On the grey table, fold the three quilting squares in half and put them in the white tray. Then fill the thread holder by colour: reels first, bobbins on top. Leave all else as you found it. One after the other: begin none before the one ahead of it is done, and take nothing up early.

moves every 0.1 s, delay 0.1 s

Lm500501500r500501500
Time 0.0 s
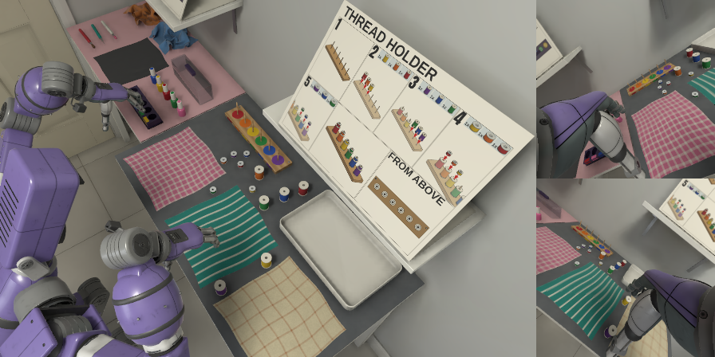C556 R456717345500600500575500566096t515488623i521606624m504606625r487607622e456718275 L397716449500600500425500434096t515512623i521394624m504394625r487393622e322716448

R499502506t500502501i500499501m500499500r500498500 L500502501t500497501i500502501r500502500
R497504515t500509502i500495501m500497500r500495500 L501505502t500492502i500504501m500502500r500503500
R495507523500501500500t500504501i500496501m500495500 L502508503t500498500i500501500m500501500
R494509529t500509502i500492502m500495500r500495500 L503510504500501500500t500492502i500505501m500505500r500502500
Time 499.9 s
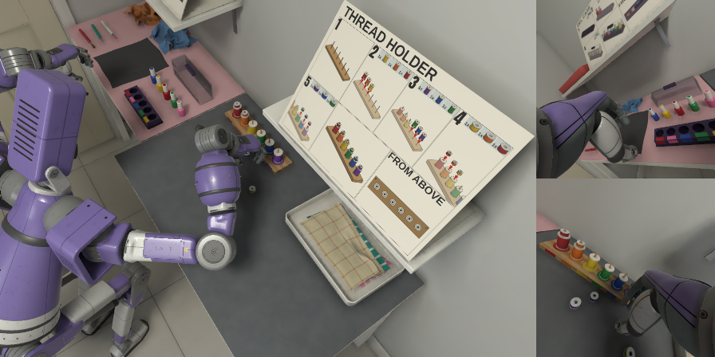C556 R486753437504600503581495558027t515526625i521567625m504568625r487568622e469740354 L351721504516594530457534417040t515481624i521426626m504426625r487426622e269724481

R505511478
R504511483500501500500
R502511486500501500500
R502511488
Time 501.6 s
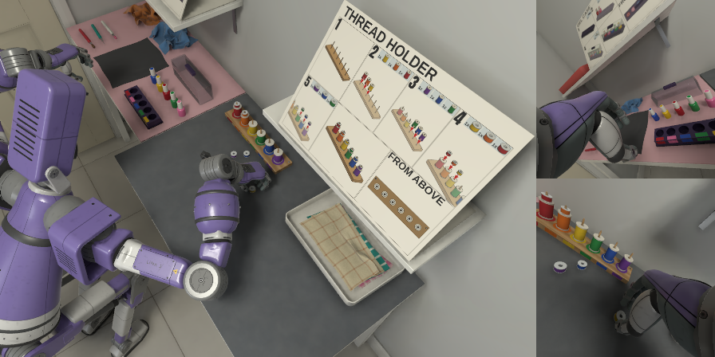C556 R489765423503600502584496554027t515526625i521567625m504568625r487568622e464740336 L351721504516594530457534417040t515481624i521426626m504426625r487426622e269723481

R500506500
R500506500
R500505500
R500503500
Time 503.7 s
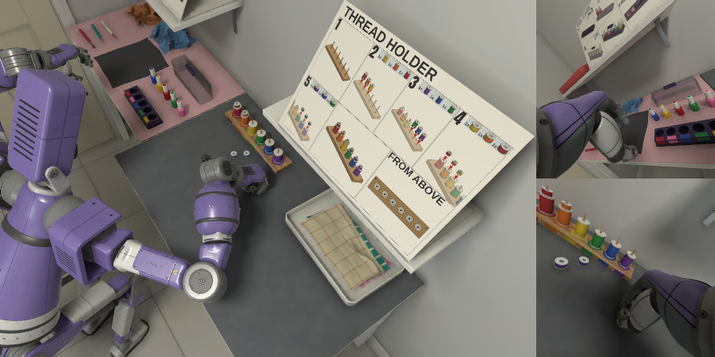C556 R489768423503600502584496554012t515533624i521561625m504561626r487555622e464740335 L351721504516594530457534417040t515481624i521426626m504426625r487426622e269723481

R500499500t500508498
R500498500
R500495500
R500493501
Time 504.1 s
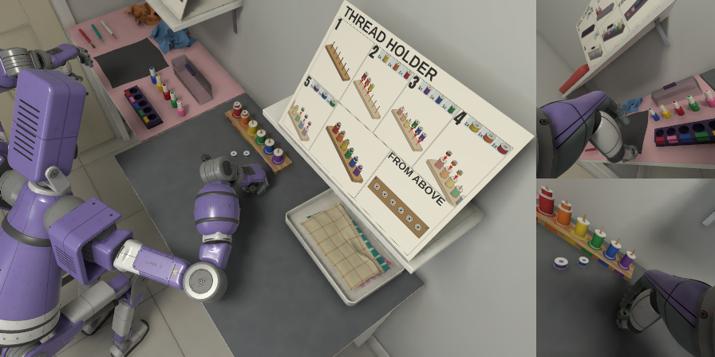C556 R489767423503600502584496554013t515533624i521561625m504561626r487555622e464740335 L351721504516594530457534417040t515481624i521426626m504426625r487426622e269723481

R500490502
R499487503
R499483505
R498481508
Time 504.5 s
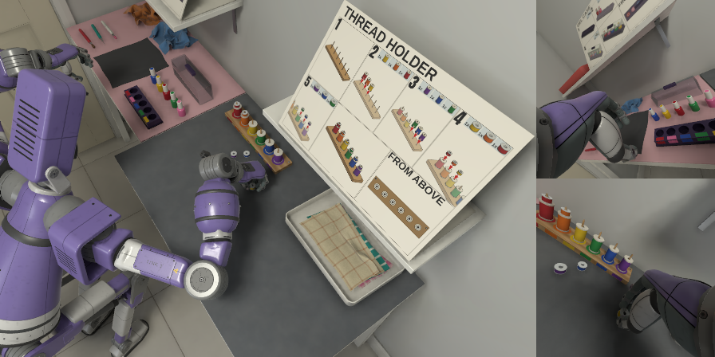C556 R488763423503600502584496554013t515533624i521561625m504561626r487555622e464740337 L351721504516594530457534417040t515481624i521426626m504426625r487426622e269723481

R498480510
R498482512
R497483517500499500500
R497485522
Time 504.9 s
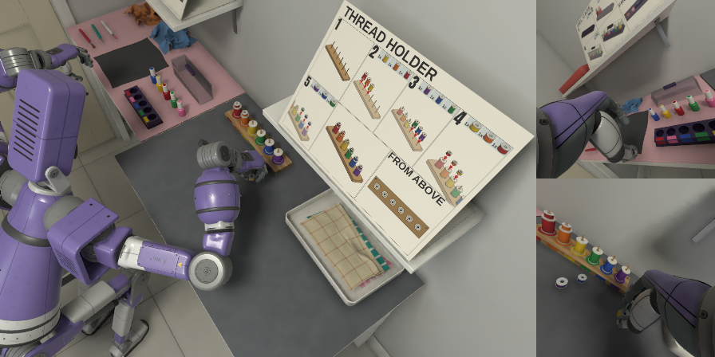C556 R488755427503600502584496554013t515533624i521561625m504561626r487555622e467740345 L351721504516594530457534417040t515481624i521426626m504426625r487426622e269723481

R497486529500498500500
R497487535500497500500
R496487539500496499500
R497489542500496499500
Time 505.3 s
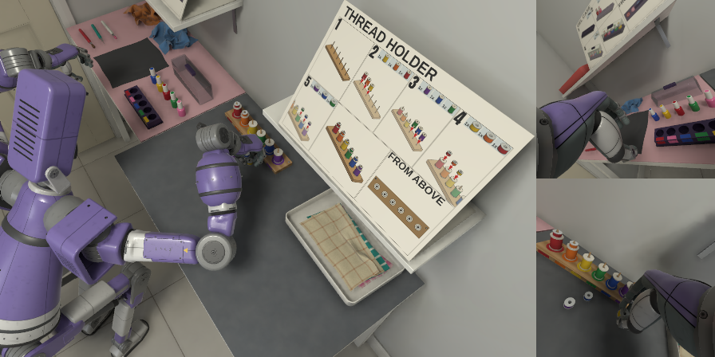C556 R486749439502600502582497557013t515533624i521561625m504561626r487555622e469740359 L351721504516594531457534417040t515481624i521426626m504426625r487426622e269723481

R498493541500496500500
R498495539500496500500
R500497536500497499500t500510497i499495498m500495497
R501499536501497499500t500508498i499496499m500495498
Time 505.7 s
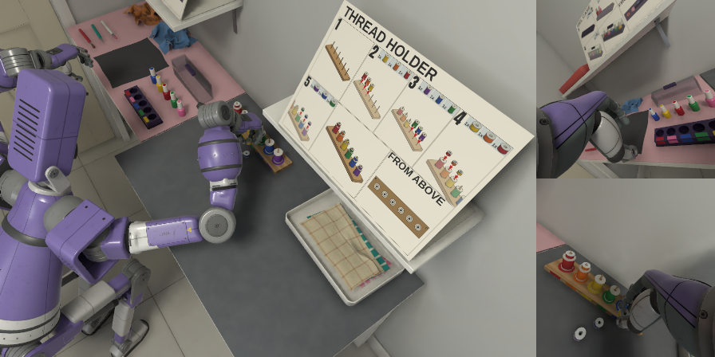C556 R485745456502600502579497561013t515533624i521561625m504561626r487555622e468738376 L351721504516594531457534417040t515481624i521426626m504426625r487426622e269723481

R502500535501497500500
R502500533t500510497
R502500529500498499500t500511497i500494498m500495498
R502501524
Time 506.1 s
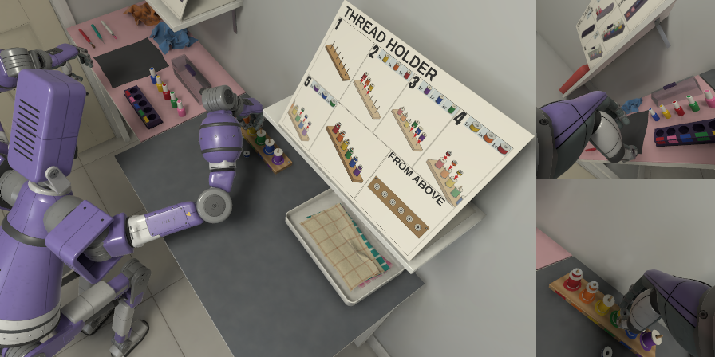C556 R486745471502600502576497564013t515533625i521561625m504560626r487555622e465735389 L351721504516594531457534417040t515481624i521426626m504426625r487426622e269723481

R503501519t500508498i500496499
R503502514
R502503510m500496498
R501503507
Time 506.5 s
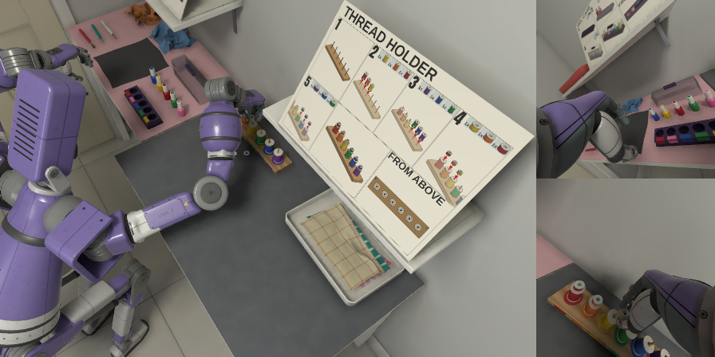C556 R487745479503600502576497565013t515533625i521560625m504560626r487555622e462734396 L351721504516594530457534417040t515481624i521426626m504426625r487426622e269723481

R501502504
hold
hold
hold
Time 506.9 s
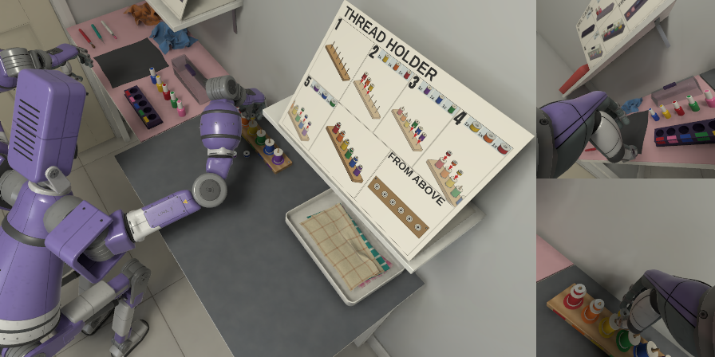C556 R487746481503600502576496565013t515533625i521560625m504560625r487555622e461734398 L351721504516594530457534417040t515481624i521426626m504426625r487426622e269723481

R500501500
hold
R500502499
R500502499
R500503500
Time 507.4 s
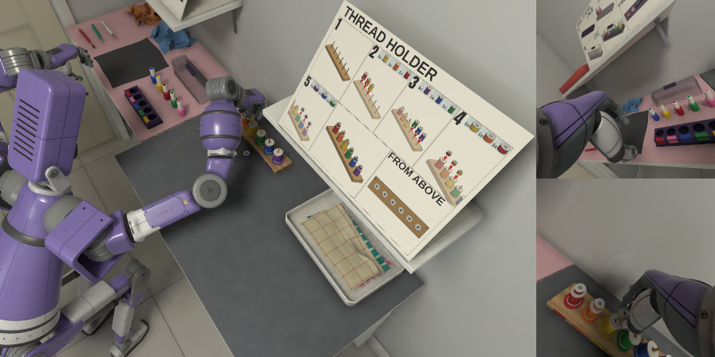C556 R487747481503600502576496565013t515533625i521560625m504560625r487555622e461734398 L351721504516594530457534417040t515481624i521426626m504426625r487426622e269723481

R500503500
R500503500
R500503500
R500503500
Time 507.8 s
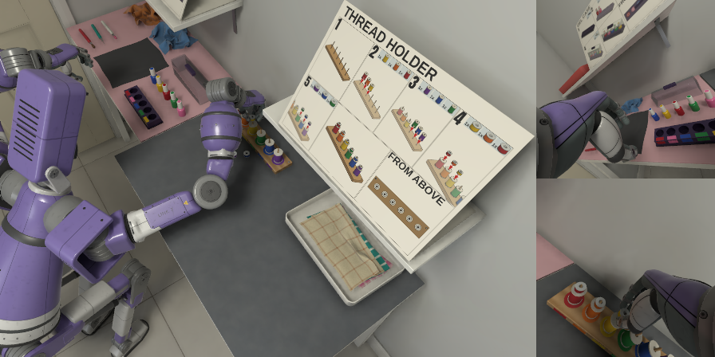C556 R487748481503600502576496565013t515533625i521560625m504560625r487555622e461735397 L351721504516594530457534417040t515481624i521426626m504426625r487426622e269723481

R500503500
R500504500
R500504500
R500503500
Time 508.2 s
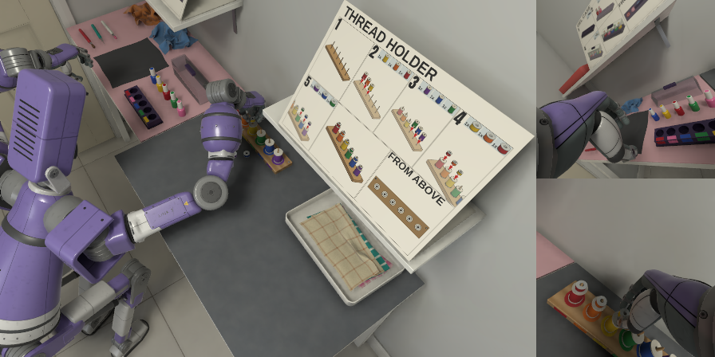C556 R487750481503600502576496565013t515532625i521560625m504560625r487555622e462736397 L351721504516594530457534417040t515481624i521426626m504426625r487426622e269723481

R500503500
hold
hold
hold
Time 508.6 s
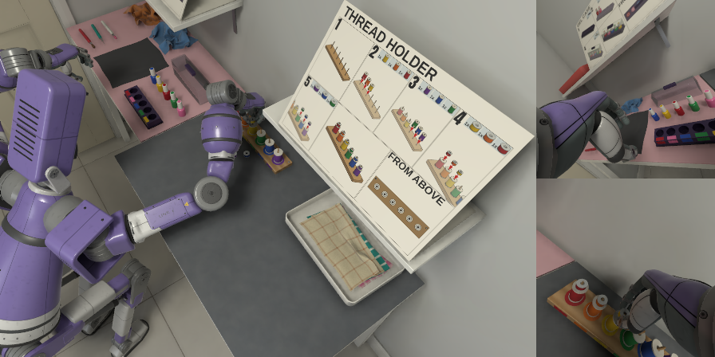C556 R487750481503600502576496565013t515532625i521560625m504560625r487555622e462736397 L351721504516594530457534417040t515481624i521426626m504426625r487426622e269723481

R500502500
R500504500
R500505500
R500504501
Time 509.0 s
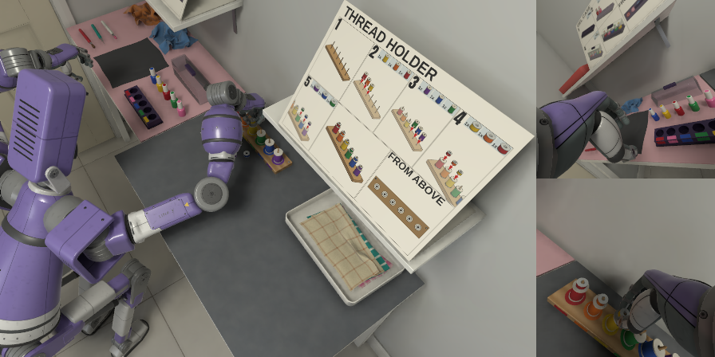C556 R487752481503600502576496565013t515532625i521560625m504560625r487555622e462737396 L351721504516594530457534417040t515481624i521426626m504426625r487426622e269723481

R500503501
R500502500
hold
R500501500
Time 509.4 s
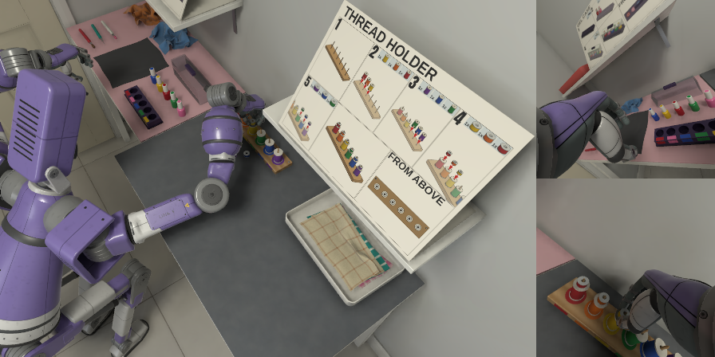C556 R487753481503600502576496565013t515532625i521560625m504560625r487555622e462737396 L351721504516594530457534417040t515481624i521426626m504426625r487426622e269723481

hold
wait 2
Rt500504499i500498499m500498500
Rt500499500i500499500m500499500
Ri500501500m500501500r500501500
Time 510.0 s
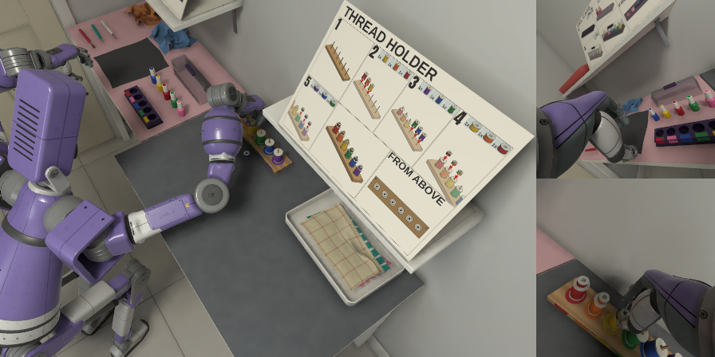C556 R487753481503600502576496565014t515532625i521560625m503561626r487555622e462738396 L351721504516594530457534417040t515481624i521426626m504426625r487426622e269723481

Rt500499500i500502500m500502499r500502500
Rt500498500i500503500m500503500r500503500
Rt500497500i500503500m500503500r500504500
Rt500495500i500506500m500505500r500509500
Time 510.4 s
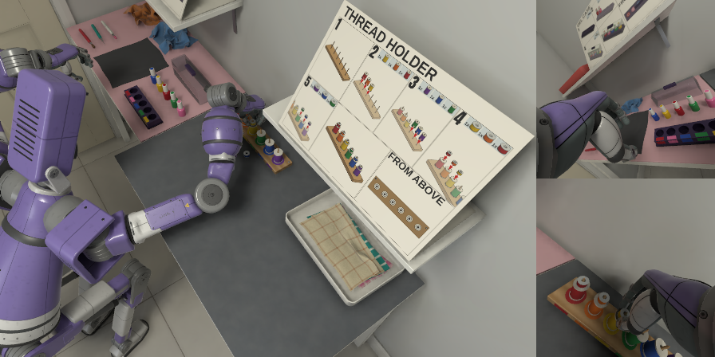C556 R487753481503600502576496565018t514529625i521563625m503563625r487558622e462738396 L351721504516594530457534417040t515481624i521426626m504426625r487426622e269723481

Rr500510500
Ri500503500
Rt501500500
hold
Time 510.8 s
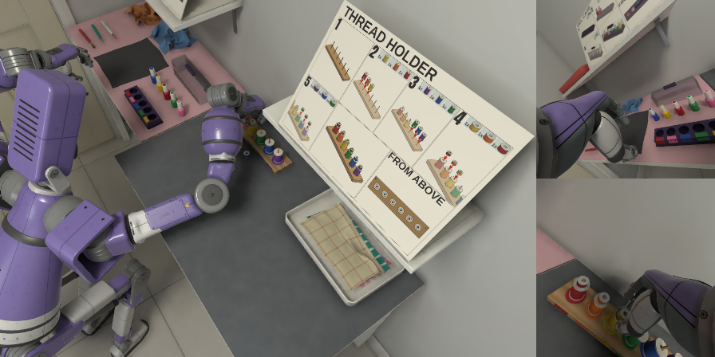C556 R487753481503600502576496565027t515525625i521568625m503567625r487568622e462738396 L351721504516594530457534417040t515481624i521426626m504426625r487426622e269723481

Rm501500500
R500499500
R500498500
R500496500
R500494500
R500492500
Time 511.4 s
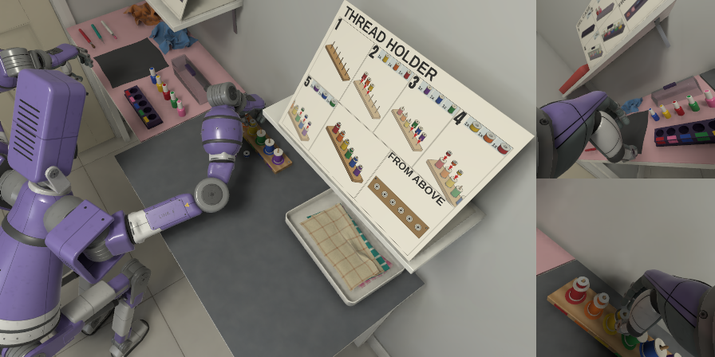C556 R487752481503600502576496565027t515526625i521568625m504568625r487568622e462737396 L351721504516594530457534417040t515481624i521426626m504426625r487426622e269723481

R500490500
R499490499
R499490498
R500492499
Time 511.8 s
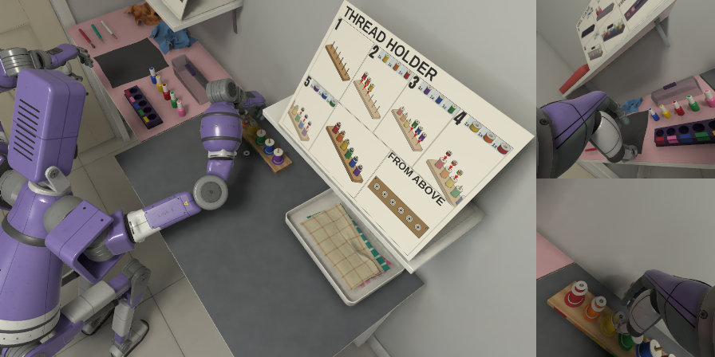C556 R487748481503600502576496565027t515526625i521568625m504568625r487568622e462735397 L351721504516594530457534417040t515481624i521426626m504426625r487426622e269723481

hold
hold
hold
R497499494
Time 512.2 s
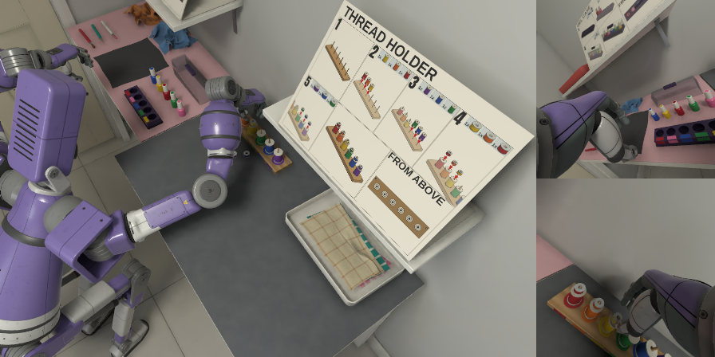C556 R487746481503600502576496565027t515526625i521568625m504568625r487568622e461734397 L351721504516594530457534417040t515481624i521426626m504426625r487426622e269723481

R493499487
R490499479
R488499475
R487498472
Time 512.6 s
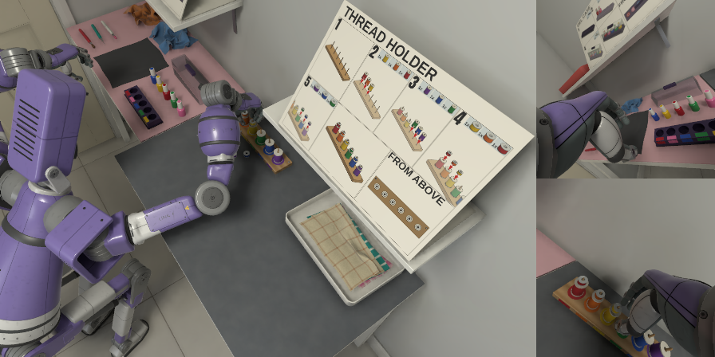C556 R484746474504600502576496565027t515526625i521568625m504568625r487568622e463735393 L351721504516594530457534417040t515481624i521426626m504426625r487426622e269723481

R486499472
R484501469500500501500
R483503466
R482506464
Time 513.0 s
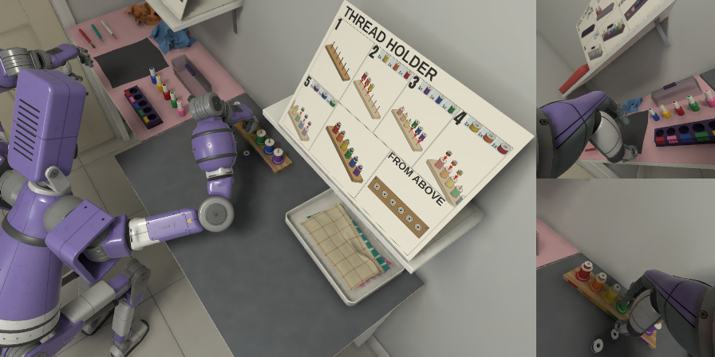C556 R477746462503600503576495565027t515526625i521568625m504568625r487568622e467737382 L351721504516594530457534417040t515481624i521426626m504426625r487426622e269723481

R479509460499501501500
R478511458
R479512459499501501500
R480513460499502501500
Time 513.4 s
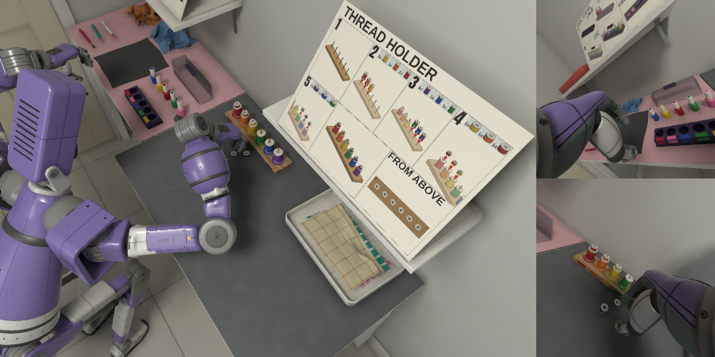C556 R469750445503600503576496565027t515526625i521568625m504568625r487568622e469740367 L351721504516594530457534417040t515481624i521426626m504426625r487426622e269723481

R481513463
R484513469
R487512475
R490511481
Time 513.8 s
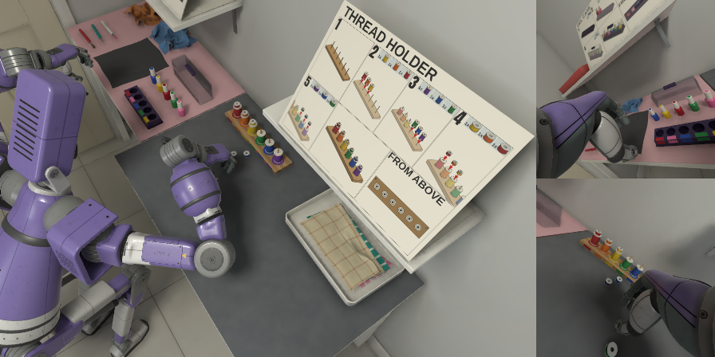C556 R462755431503600502577496563027t515526625i521568625m504568625r487568622e468741352 L351721504516594530457534417040t515481624i521426626m504426625r487426622e269723481

R492511485500500500500
R494511487
R495510488
R496508492
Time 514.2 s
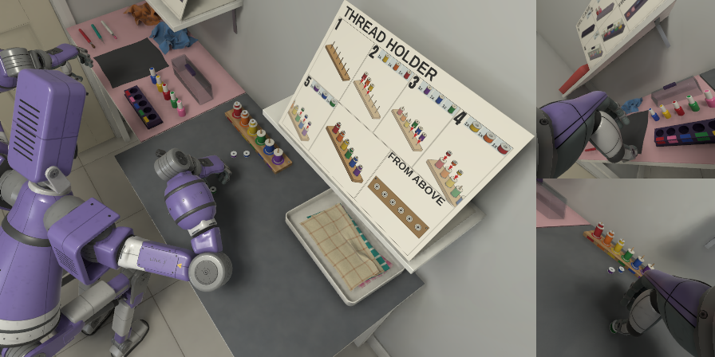C556 R458760424503600502577496563027t515526625i521568625m504568625r487568622e466740343 L351721504516594530457534417040t515481624i521426626m504426625r487426622e269723481

R497507495
hold
R500501499
hold
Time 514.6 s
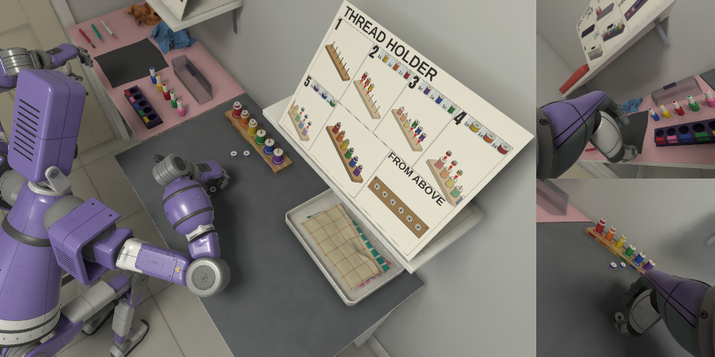C556 R457762422503600502577496563027t515526625i521568625m504568625r487568622e465740339 L351721504516594530457534417040t515481624i521426626m504426625r487426622e269723481

hold
R500502500
R500504500
R500505500
R500506500
